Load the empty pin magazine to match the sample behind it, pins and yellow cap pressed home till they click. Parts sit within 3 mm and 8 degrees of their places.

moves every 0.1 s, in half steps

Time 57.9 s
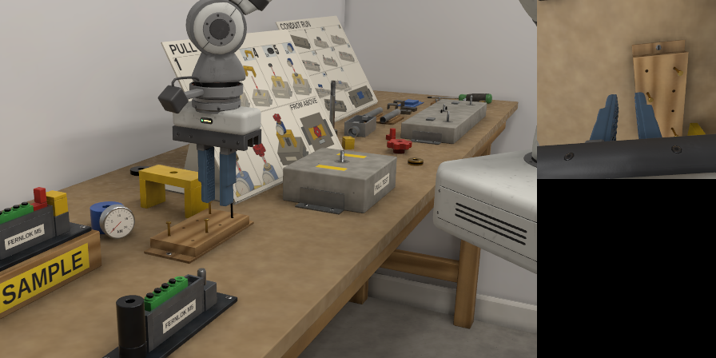C516 R484572473499600502412498548018e551449482

R518500605499500498500
R515502595
R512510571
R507520545499500498500
R503524520
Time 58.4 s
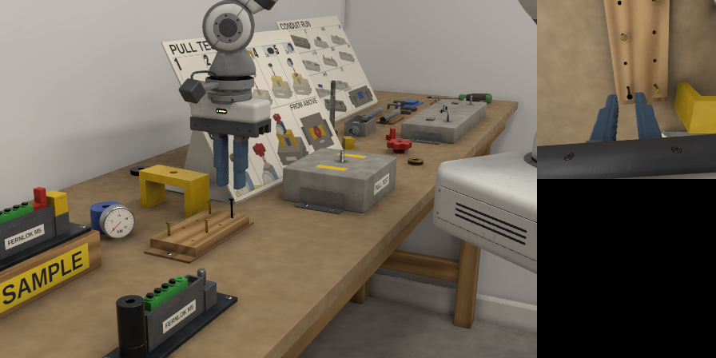C516 R487574494500600500412500548018e552448493

hold
hold
hold
hold
R500510503
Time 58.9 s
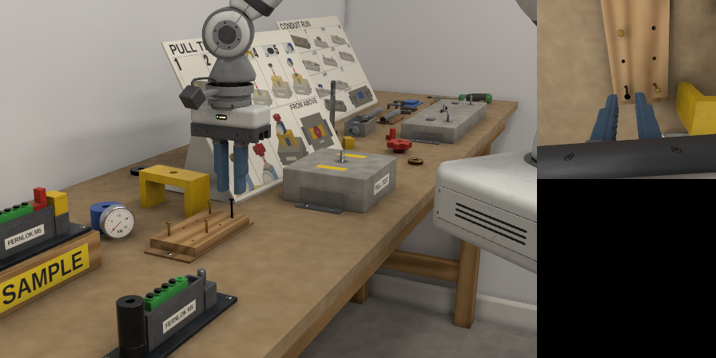C516 R487575495500600500412500548018e551449493

R500518503
R500522503
R498518501
hold
hold
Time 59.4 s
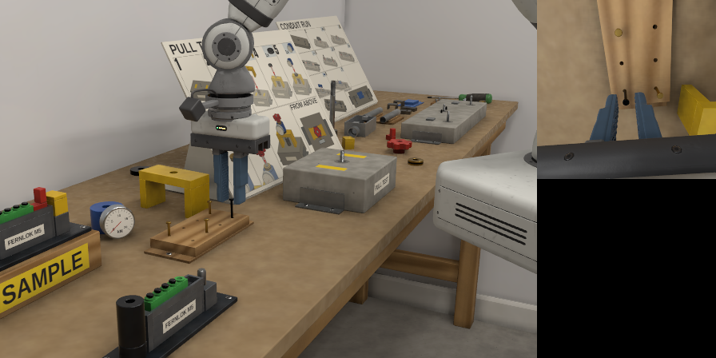C516 R487580495500600500412500548018e549451493

hold
R503500500502500499482
hold
R500500500
hold
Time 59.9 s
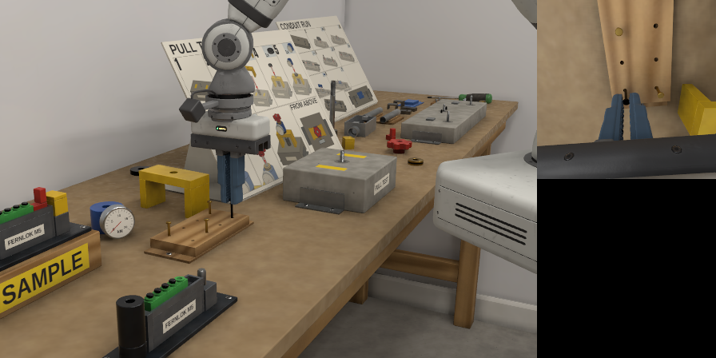C516 R487580495501600501412500548006e549451493

hold
hold
R500488500
R500470500
R499446493
R497428482
